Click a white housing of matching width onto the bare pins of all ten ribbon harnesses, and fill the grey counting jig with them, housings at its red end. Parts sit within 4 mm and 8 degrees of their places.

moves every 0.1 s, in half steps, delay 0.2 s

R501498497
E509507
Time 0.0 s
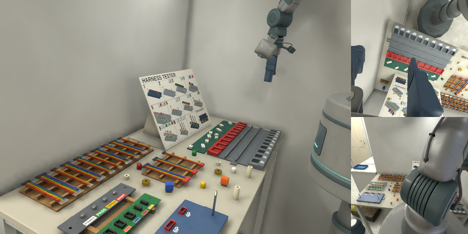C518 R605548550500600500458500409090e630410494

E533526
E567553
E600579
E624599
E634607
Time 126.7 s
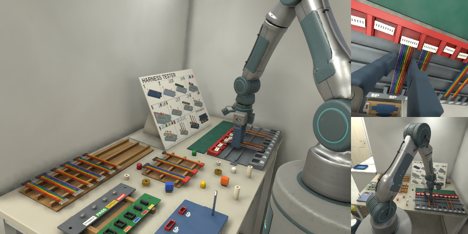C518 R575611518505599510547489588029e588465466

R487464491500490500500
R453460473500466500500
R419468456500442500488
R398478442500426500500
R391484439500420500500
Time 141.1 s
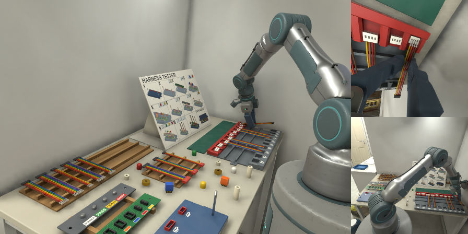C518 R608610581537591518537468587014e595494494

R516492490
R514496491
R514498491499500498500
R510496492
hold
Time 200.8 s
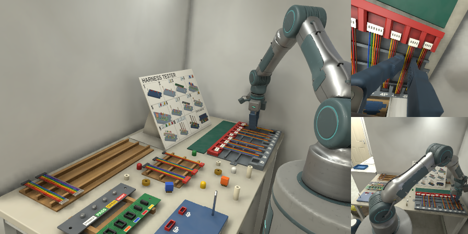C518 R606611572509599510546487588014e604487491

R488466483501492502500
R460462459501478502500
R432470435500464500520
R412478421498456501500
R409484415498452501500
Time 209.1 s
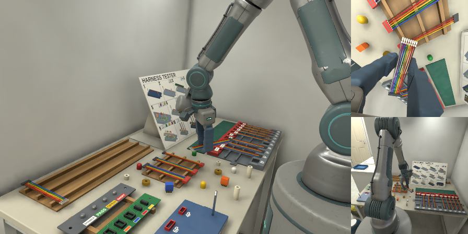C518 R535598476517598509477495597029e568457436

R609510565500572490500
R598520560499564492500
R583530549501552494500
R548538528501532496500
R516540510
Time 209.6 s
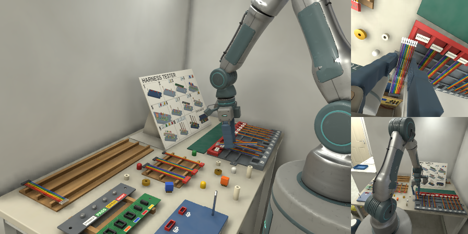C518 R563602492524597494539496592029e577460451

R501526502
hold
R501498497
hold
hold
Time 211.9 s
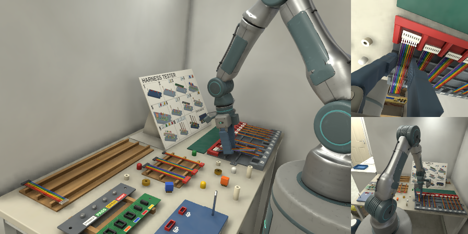C518 R563610496528596490546496589029e573467461

R496500502504500509500
R496502502507500514500
R497500499506500513500
hold
hold
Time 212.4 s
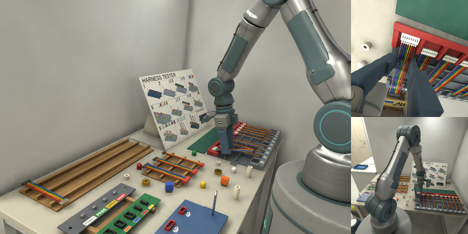C518 R562611497523597492546496589029e574467461

hold
R498498501
R492498502
R490498503
R487498506
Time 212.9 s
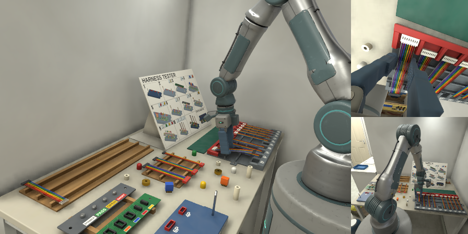C518 R561611497520598493546497589029e574466460

R486498507504500503500
R484500508
hold
R486498507
R496498502501500502500
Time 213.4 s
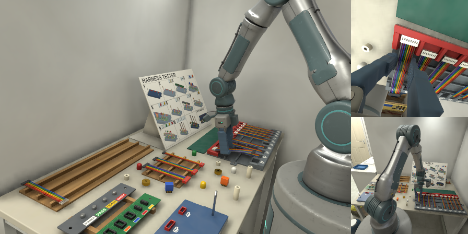C518 R561611497521598493546496589029e574467461

R507496496
R513496491504500509500
R518496487510500515500
R514496488512500521500
R509498491510500520500
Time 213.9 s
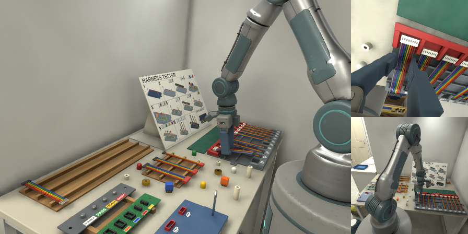C518 R562611497517599495546496589029e575465460

R504500496506500513500
hold
hold
hold
hold
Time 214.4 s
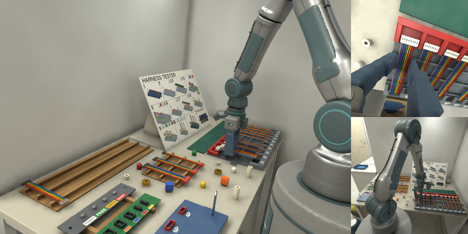C518 R564611496505600502546496588029e581462457

R501500497
R501500497501502502510
R501500497501502502503
R501496497
R501478497500498500500
R492460493500492500500
R460450478502470499500
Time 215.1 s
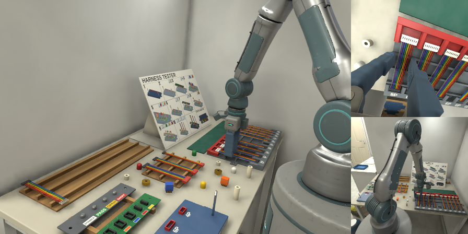C518 R564611496505600502547496588032e581461457

R426452460504444498496
R402464446504428500500
R393476440504424501500
R391484436504424502500
R391488432504426502500
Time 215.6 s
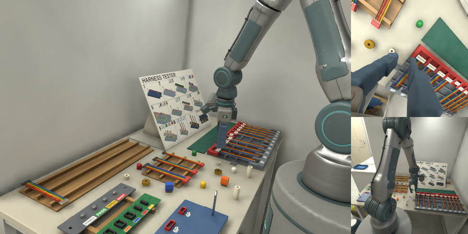C518 R547600487504600507506493600028e579456444

R390490429501428504500
R392492428501428504500
R392494426502430505500
R393496425501432506500
R392498425500432506500
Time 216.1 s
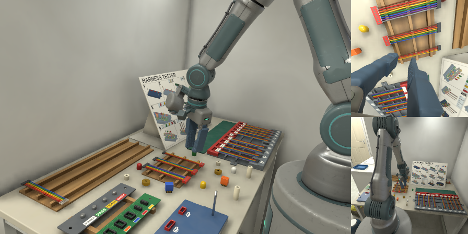C518 R518597469497599511442489581028e569456434

R393498425500432506500
R394500423499432506500
R395500423498434505500
R394500425498436507500
R394500424497434507500
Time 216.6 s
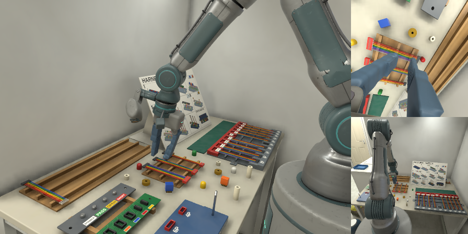C518 R489597449488599507406486531028e557461426

R395502423496434506500
R395504423498434506500
R396504425497434506500
R396506426496434505500
R395508428496434505500
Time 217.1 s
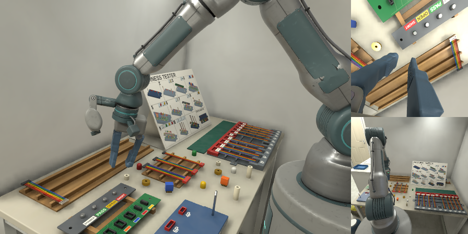C518 R460598429483598497405483472028e543470419

R394510428495434504500
R399514431495436503500
R406520435494440503500
R431530453495456504500
R459534473497472502500
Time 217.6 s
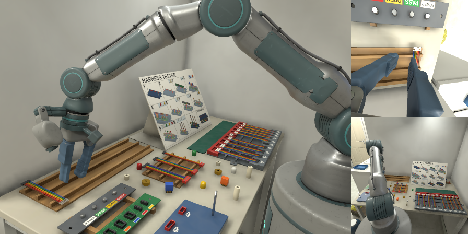C518 R432601410487598485438480424028e526488414

R482520491
R496506500499496503500
R501498502
hold
hold
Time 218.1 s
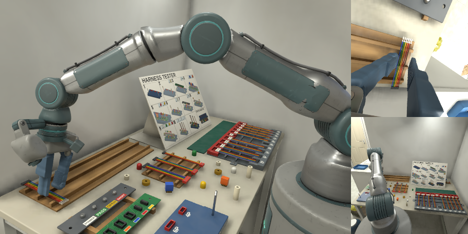C518 R424607404489598481453478414028e517503412

hold
hold
R506496504
hold
R503496503
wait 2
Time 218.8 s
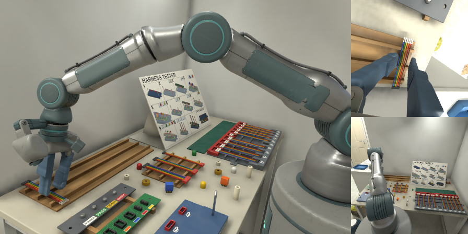C518 R424607405489598481453478415028e517503412

R503508501
R503518501
R502522499
R502518499
R503512501
R503504501498502501485
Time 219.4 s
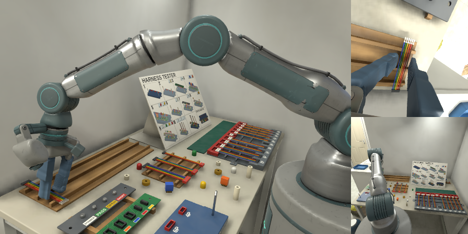C518 R424610405489598481453478415028e516505412

hold
R503496501500500500500
hold
R503494501
R504476500
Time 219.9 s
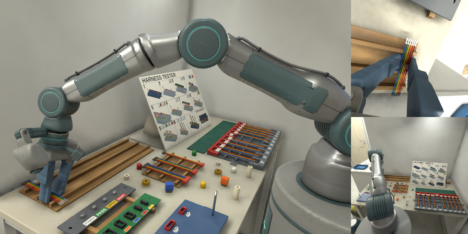C518 R424612405489597480452477415021e516506412

R508456503500502500490
R531446524501516502500
R560448547501530502500
R584458567501542502500
R594474574503550501500
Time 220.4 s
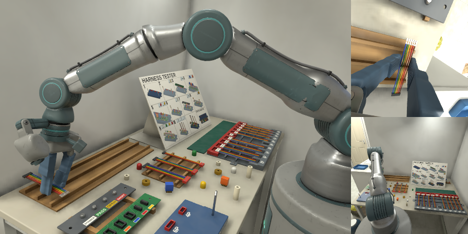C518 R426606407488597481449478417021e519499413

R599486579503554501500
R600488579504554502500
R601490580504554501500
R603492580504554501500
R601494582504554501500
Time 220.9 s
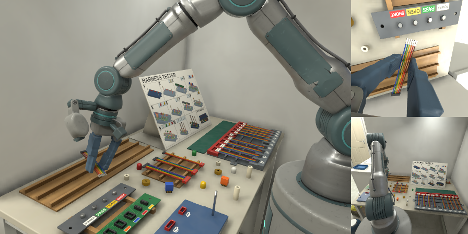C518 R451599426478597490418477448020e537475419

R600494580505554498500
R601494580505554498500
R601496582504556499500
R602496584504556499500
R602496583506554498500
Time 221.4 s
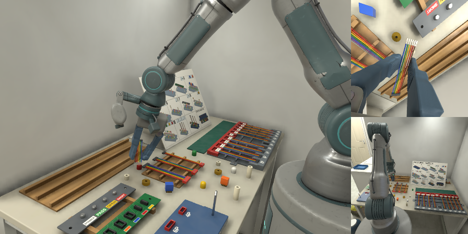C518 R478598447476597505403477493020e553463425

R600498582506554498500
R601498583506556497500
R601498586505558495500
R602498584504556494500
R603498584505556496500
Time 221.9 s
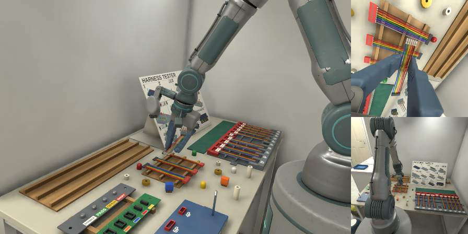C518 R505597469482597518412476541020e565457431

R601498584505556497500
R601498585505556496500
R601498583505556493500
R602498584504556493500
R602500585505554493500
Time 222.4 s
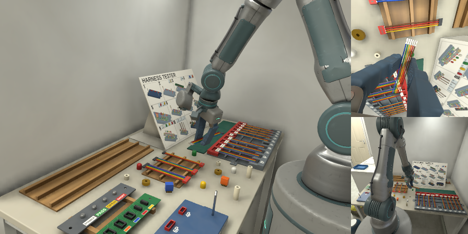C518 R532598490496597526443477579020e574456439

R601502585503554495500
R601500584502554495500
R599500583502556492500
R599502583502556492500
R600504581501554494500
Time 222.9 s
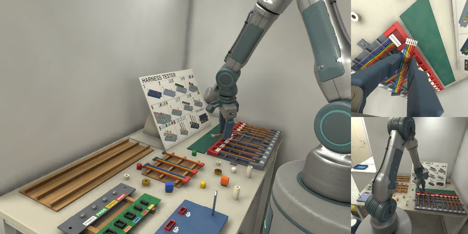C518 R559599512513596524488478597020e581458451

R598508580502552494500
R587518572501548494500
R573530561501540496500
R544538535501522498500
R516536513501508497500
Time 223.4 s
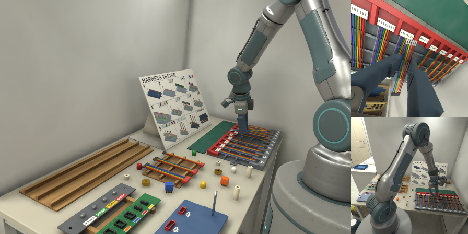C518 R585602532526596513534478591020e588466467

R501522502
R500508500
hold
hold
hold
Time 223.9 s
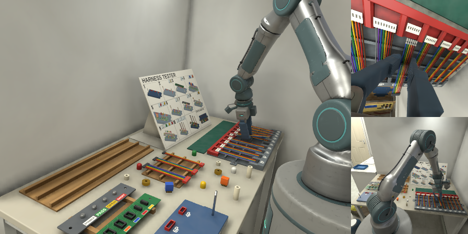C518 R590609537529595511543477587020e588472475

R499498498
hold
R498498494
hold
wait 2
R492500501500498496500
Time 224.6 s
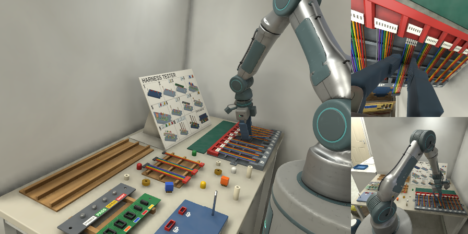C518 R590609537529595511543477587020e588472474

R486502503499496492500
R486502503497496493500
R492500501
R491496504
R489496504
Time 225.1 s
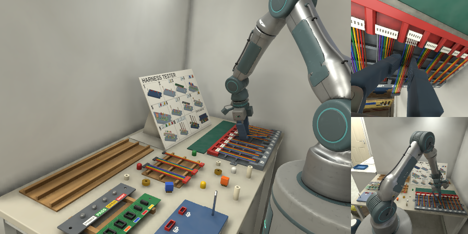C518 R588610537532594510540477588020e585474476

R491498504
R493498503503500501500
R494500502505500507500
R494502502507500512500
hold
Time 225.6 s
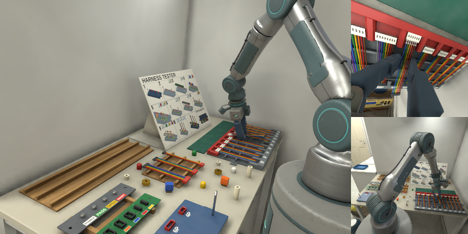C518 R585610539532594510540476588020e584475476

R501498497501500504500
hold
hold
hold
hold
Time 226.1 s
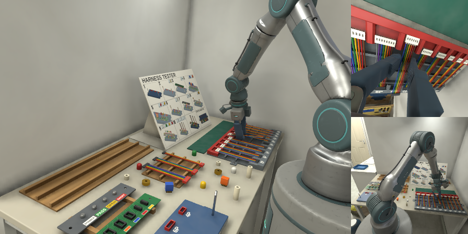C518 R584611539527595513542476588020e586474475

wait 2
R497496499
R494496502
R491498504
R487498505503500501500
R485498506503500503500
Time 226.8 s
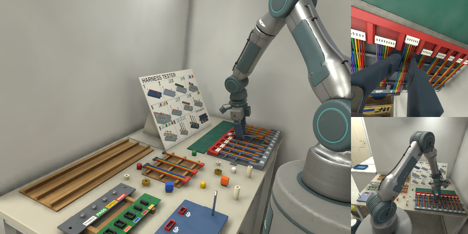C518 R584610539527595513542476588020e585474475

R486498507
hold
R488496507
R498494501503500501500
R507492495
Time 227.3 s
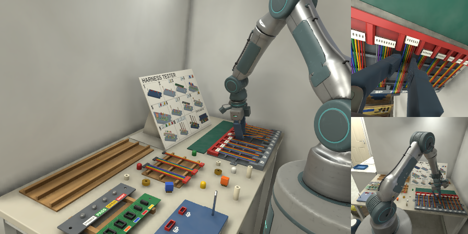C518 R584611540527595513542476588020e585474476

R514494491505500509500
R519496489508500516500
R517498489510500522500
R510498492510500522500
R505498496507500512500
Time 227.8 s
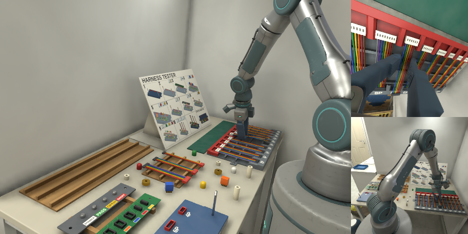C518 R586610538519597518543476587020e588471474

R501498497
hold
R501498497
hold
hold
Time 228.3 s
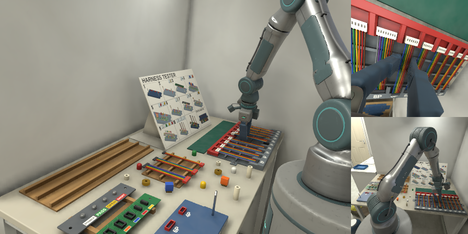C518 R587610538512597521545475586020e592469472

R501498497
R502500499500500500510
R502500499500500500504
hold
hold
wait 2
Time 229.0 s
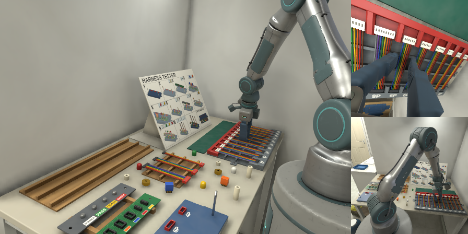C518 R588610539512597521545476586027e593469472

R501496497
R501482497
R501460497
R501432497
R501410497498502501520
R502398495494502502500
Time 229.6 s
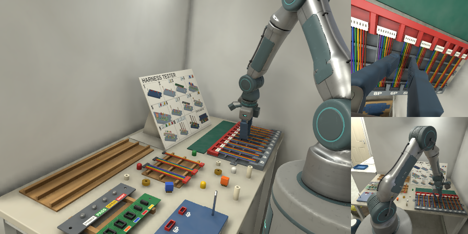C518 R588607538512597521545476586025e593467470

R504400494491500505500
R505432492486500509500
R505466492483500511500
R504490494486500508500
hold
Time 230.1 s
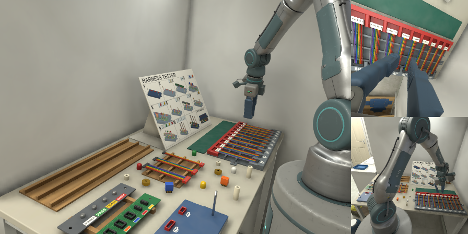C518 R588584537508598516547482587025e598458457

hold
hold
hold
hold
hold
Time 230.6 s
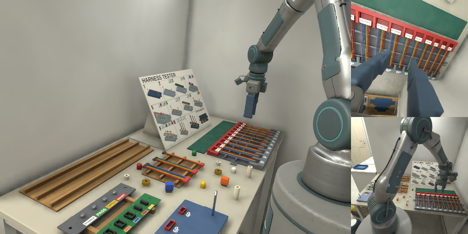C518 R588583537505599509547490588045e599458458

hold
hold
hold
hold
hold
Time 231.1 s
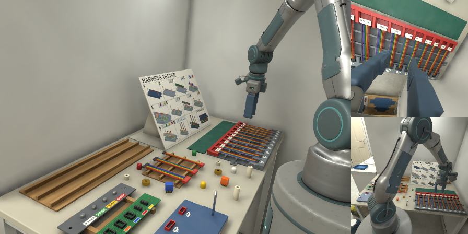C518 R589583537505599510547489588045e599458458

hold
hold
hold
hold
hold
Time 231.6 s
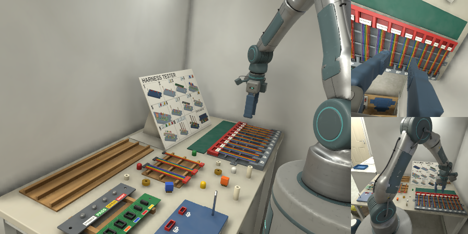C518 R589583537505599510547489588045e599458458

done
